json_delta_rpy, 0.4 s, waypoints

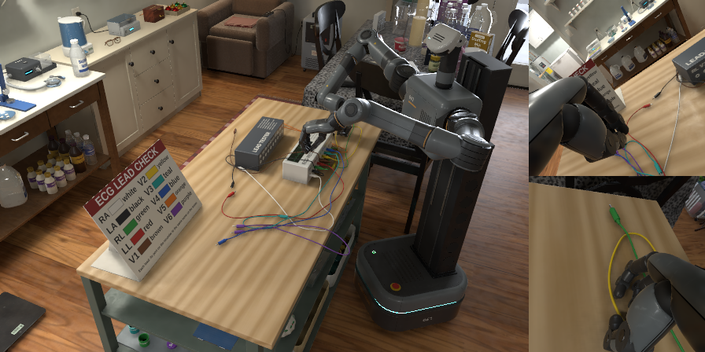R 299 -378 2, 26 -13 -96, -95 -21 -23, 10, tips 17 27 107, 26 65 108, 6 44 74, -13 40 67. L 615 140 292, 16 -11 -98, -84 51 -19, 0, tips 16 -41 122, 24 -52 125, 6 -51 125, -13 -51 121. Base. Camera 1094 1442 1129, -20 -80 -57, -97 24 0

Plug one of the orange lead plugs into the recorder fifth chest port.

{"right": {"position": {"x": 16.3, "y": -57.7, "z": -1.5}, "rotation": {"roll": 0.0, "pitch": -0.2, "yaw": 0.1}, "grip": 0.12, "thumb": {"thumb_x": -0.1, "thumb_y": -0.5, "thumb_z": 0.1}, "index": {"index_x": 0.0, "index_y": 1.7, "index_z": 1.0}, "middle": {"middle_x": 0.0, "middle_y": 0.0, "middle_z": 0.1}, "ring": {"ring_x": 0.0, "ring_y": 0.0, "ring_z": 0.1}}, "left": {"position": {"x": 0.2, "y": -1.7, "z": 0.2}, "rotation": {"roll": 0.0, "pitch": -0.1, "yaw": -0.1}, "thumb": {"thumb_x": 0.7, "thumb_y": -2.1, "thumb_z": -0.3}, "index": {"index_x": 0.0, "index_y": 1.2, "index_z": -0.1}, "middle": {"middle_x": 0.0, "middle_y": 1.4, "middle_z": 0.1}, "ring": {"ring_x": 0.1, "ring_y": 0.0, "ring_z": 0.0}}}
